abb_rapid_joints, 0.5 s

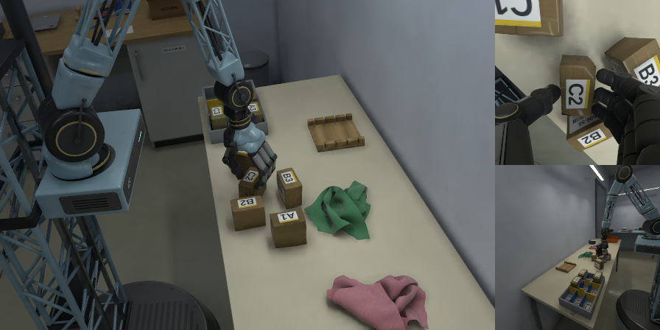R joints -25 30 -6 139 -9 8 57, 473 132 88, 8 -4 -100, 88 -46 9, 49, tips 0 -37 176, 30 35 178, 0 35 178, -30 35 178. Torso joints 556. Camera 502 -1017 1019, -3 79 -61, 100 -4 -9
MoveAbsJ [-25.4,29.8,-5.7,139.3,-8.8,7.7,56.8], vmax, fine, tool0;
g_MoveTo 49.2;
Set_thumb [0.0,-37.4,175.6];
Set_index [30.3,35.1,178.0];
Set_middle [0.0,35.1,178.0];
Set_ring [-30.3,35.3,178.1];
Set_torso [555.9];

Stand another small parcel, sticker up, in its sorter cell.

MoveAbsJ [-26.9,17.1,-4.1,137.7,-7.7,21.8,56.4], vmax, fine, tool0;
g_MoveTo 34.2;
Set_thumb [0.0,-27.1,173.4];
Set_index [30.3,30.1,177.0];
Set_middle [0.0,29.1,177.3];
Set_ring [-30.3,30.4,177.1];
